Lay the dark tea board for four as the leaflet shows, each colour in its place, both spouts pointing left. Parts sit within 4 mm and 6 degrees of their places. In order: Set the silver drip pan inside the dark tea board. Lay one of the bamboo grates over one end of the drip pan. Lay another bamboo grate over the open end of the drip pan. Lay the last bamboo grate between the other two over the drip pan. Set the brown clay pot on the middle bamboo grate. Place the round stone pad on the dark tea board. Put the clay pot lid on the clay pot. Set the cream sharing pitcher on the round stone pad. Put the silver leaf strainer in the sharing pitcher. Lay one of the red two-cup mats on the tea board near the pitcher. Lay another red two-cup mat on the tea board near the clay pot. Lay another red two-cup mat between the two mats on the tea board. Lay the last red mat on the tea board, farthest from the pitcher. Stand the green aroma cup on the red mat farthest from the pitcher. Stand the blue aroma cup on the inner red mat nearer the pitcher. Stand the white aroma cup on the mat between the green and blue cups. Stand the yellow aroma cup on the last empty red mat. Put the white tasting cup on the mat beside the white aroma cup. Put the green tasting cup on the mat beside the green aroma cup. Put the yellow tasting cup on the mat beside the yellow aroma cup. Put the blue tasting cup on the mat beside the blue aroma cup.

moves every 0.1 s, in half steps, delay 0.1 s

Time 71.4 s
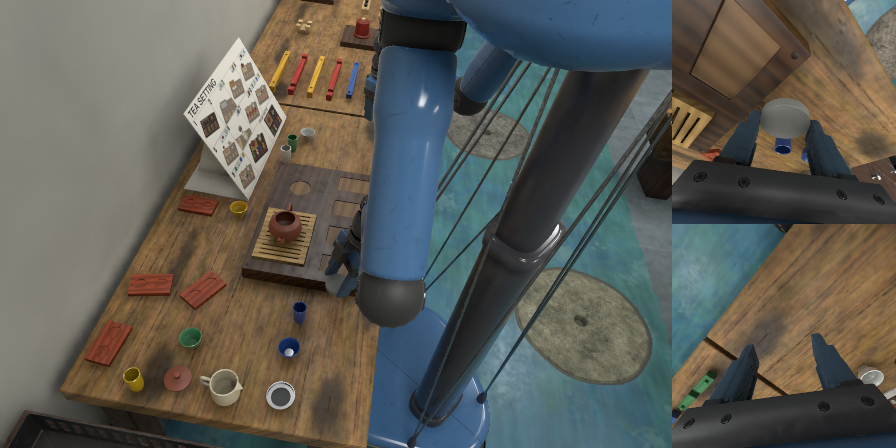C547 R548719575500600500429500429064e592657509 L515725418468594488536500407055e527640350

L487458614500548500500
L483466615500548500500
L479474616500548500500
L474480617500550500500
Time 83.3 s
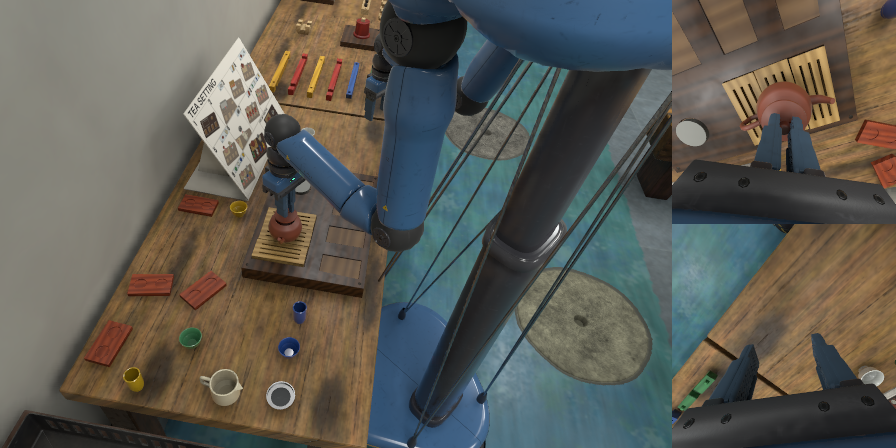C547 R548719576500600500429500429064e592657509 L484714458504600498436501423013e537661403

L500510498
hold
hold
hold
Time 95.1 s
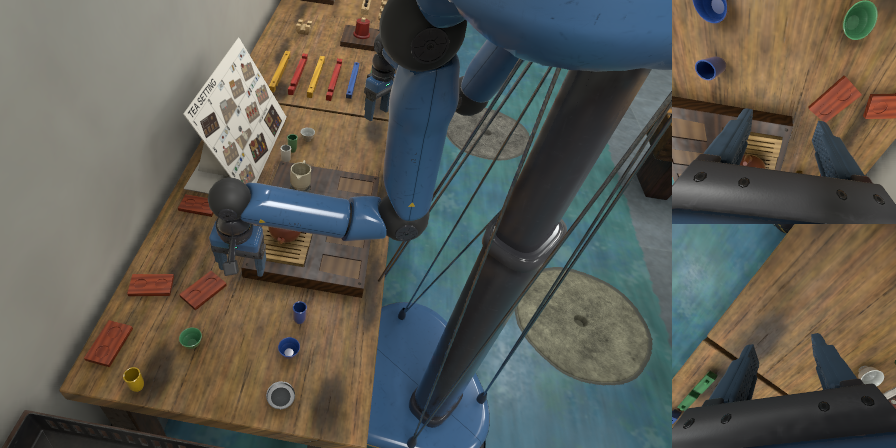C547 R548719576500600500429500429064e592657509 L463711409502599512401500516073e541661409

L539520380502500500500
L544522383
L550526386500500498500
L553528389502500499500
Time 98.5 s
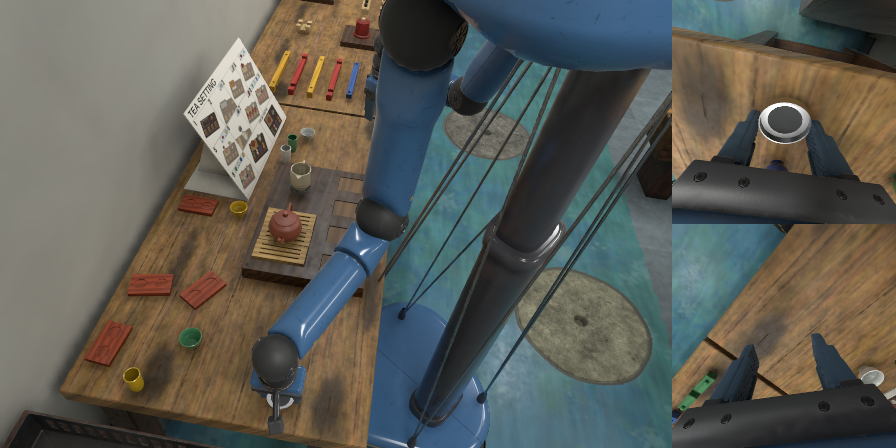C547 R548719576500600500429500429064e592657509 L487742356503599517401500516057e531662408

L497472503
L490448514
L480428530500498500500
L467420554500494500500
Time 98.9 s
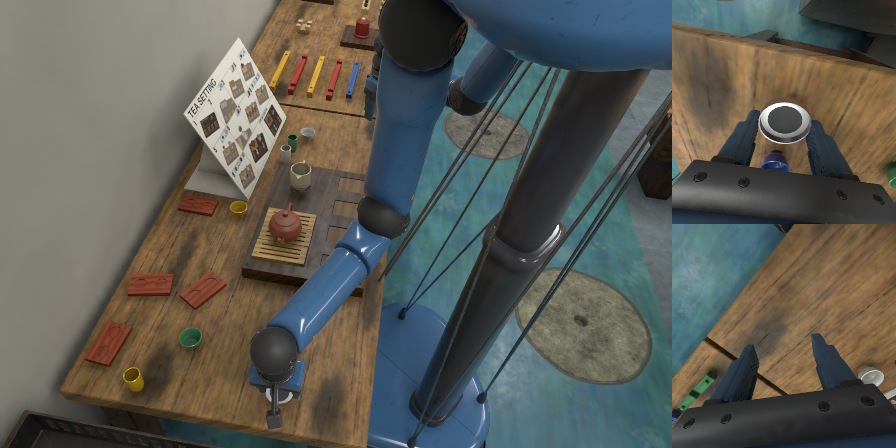C547 R548719575500600500429500429064e592657509 L486735358503599517401500516057e533662410

L456422574502492500500
L449432587502492500500
L446440596502490500500
L451450603502490500500
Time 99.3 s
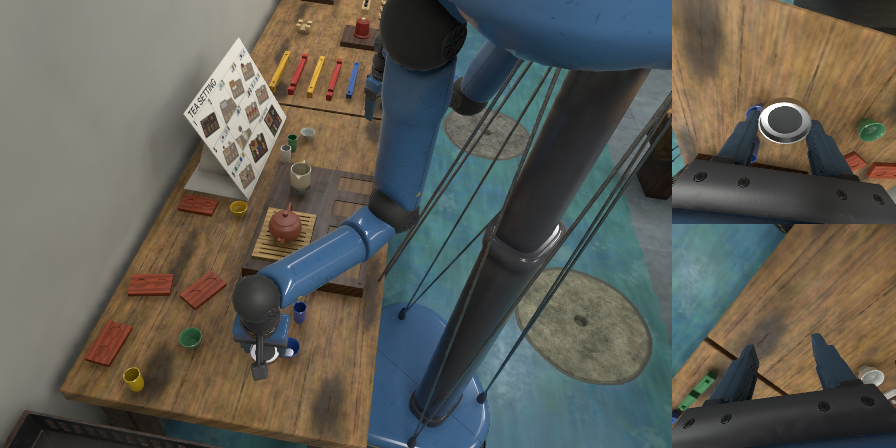C547 R548719576500600500429500429064e592657509 L477718373502599516401500511057e538661414

L454456606502490500500
L459462612504488501500
L465466615504488501500
L470470618502488500500
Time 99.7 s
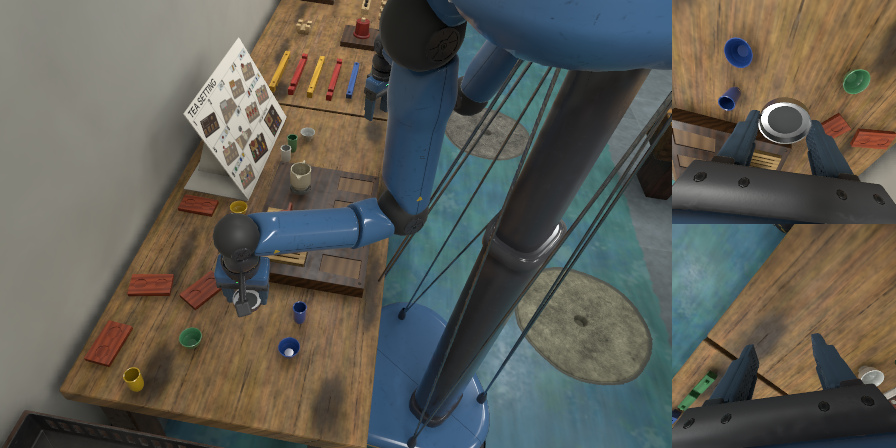C547 R548719575500600500429500429064e592657509 L467708396500599516400500503057e542661412

L475472622502488500500
L484476621502488500500
L491478623502488500500
L500482623502488499500
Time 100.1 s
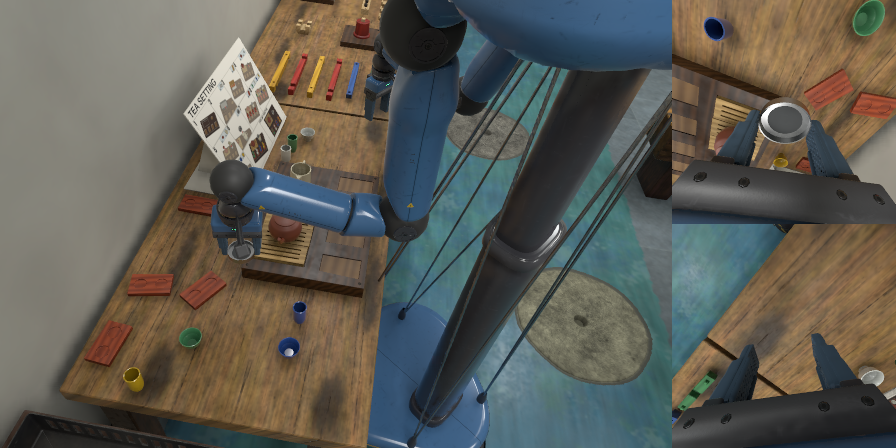C547 R548719576500600500429500429064e592657509 L462702422499599516400500494057e541661408

L507484625504488499500
L516488623504488501500
L522490622502488500500
L531494620502488499500
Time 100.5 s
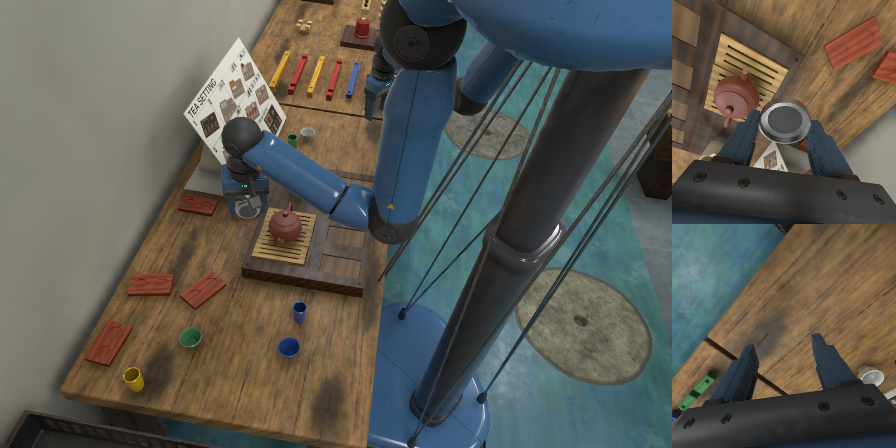C547 R548719576500600500429500429064e592657509 L464699449497599517401499485057e536662407

L537498620502488499500
L546504618502488500500
L551508615502488500500
L558514610500488498500
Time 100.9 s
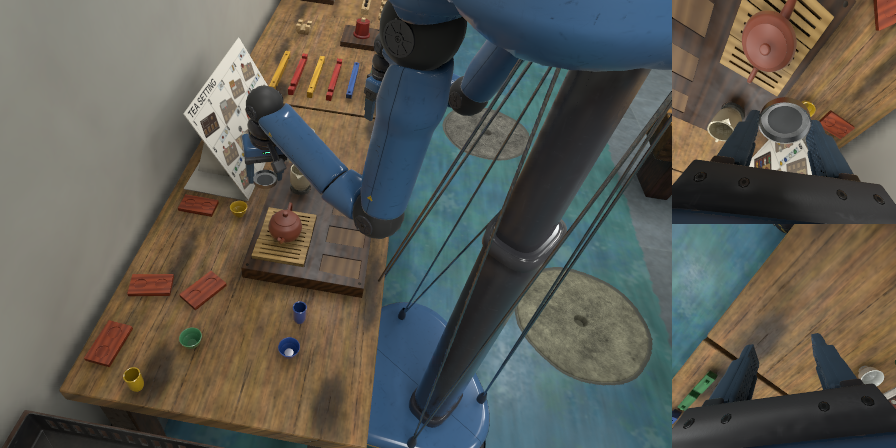C547 R548719576500600500429500429064e592657509 L472699475495599516403499476057e529662411

L561520607500490498500
L563528599502490500500
L558538586502492500500
L540542557502494499500
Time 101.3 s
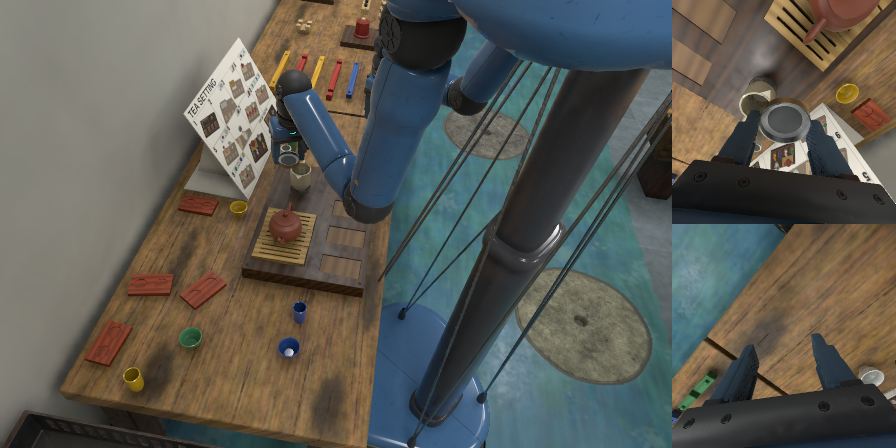C547 R548719576500600500429500429064e592657509 L485703498494599516405499467057e526661420

L522540530
L510526511
hold
hold
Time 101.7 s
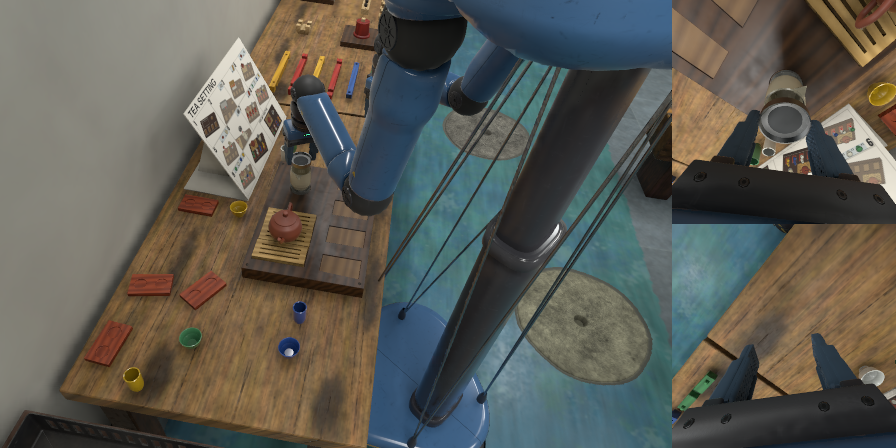C547 R548719576500600500429500429064e592657509 L491711506494598516406500465057e526660423

hold
L500516500
L502530500
L500530500
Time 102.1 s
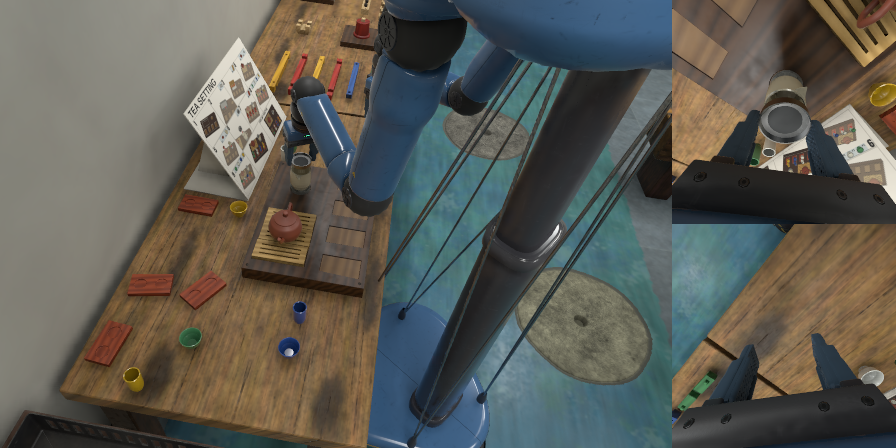C547 R548719576500600500429500429064e592657509 L491712506494598516406500465057e526660423

L500522500
hold
hold
hold
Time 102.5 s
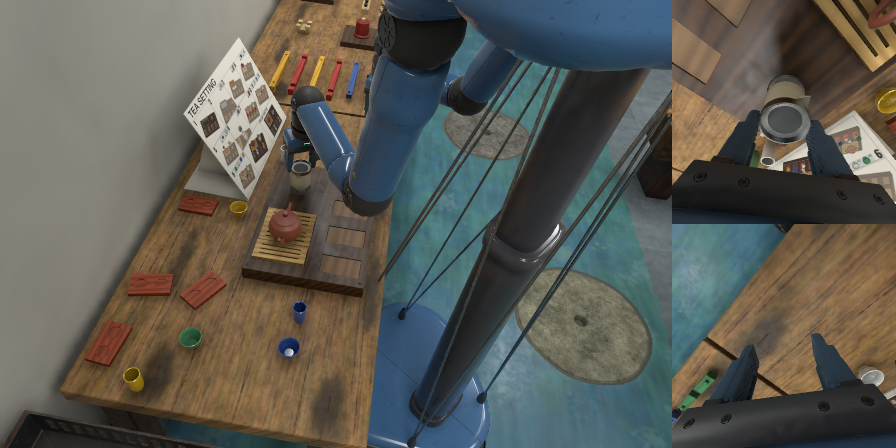C547 R548719576500600500429500429064e592657509 L491717506494598516406500465057e526660423

L500500500500500500512
hold
hold
hold
hold
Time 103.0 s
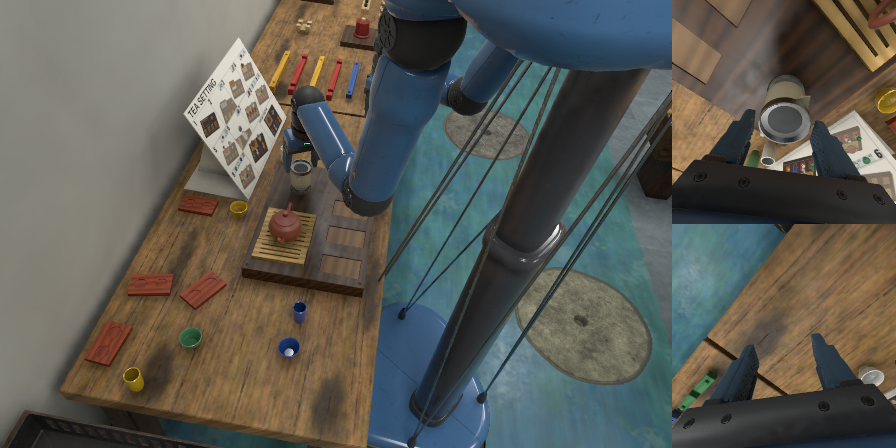C547 R548719576500600500429500429064e592657509 L491717506494598516406500465069e526660423

hold
R499486498 L500494498
R495464495 L500482498
R481436483501500502500 L496464499500498500500
